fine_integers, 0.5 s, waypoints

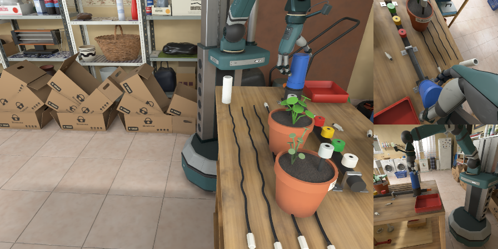R 626 -36 991, -2 60 -80, 2 -80 -60, 78, tips 15 0 125, 22 94 125, 4 93 125. Base. Camera 1338 -657 1249, -83 25 -50, 30 96 -1
62577,-3576,99122,-24955,-349,121,7810,1475,3,12467,2157,9355,12540,436,9271,12500,0,0,0

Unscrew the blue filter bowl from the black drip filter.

62445,-3326,99122,-21797,13311,-4515,7726,1493,38,12474,2153,9335,12543,440,9280,12503,61,-1,-1
